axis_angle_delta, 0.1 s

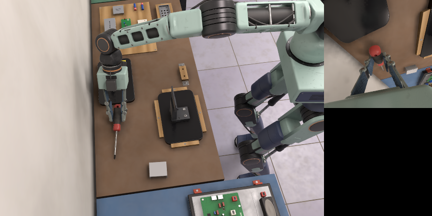R 689 157 842, 0 43 -90, -100 0 0, 31. Base. Camera 497 722 1809, 3 -52 -85, -100 -2 -2

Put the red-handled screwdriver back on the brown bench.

position: 0.0 -0.2 -0.9; rotation: -0.98 0.19 0.03 1.2; gripper: 0.0
base: 0.0 0.0 0.0
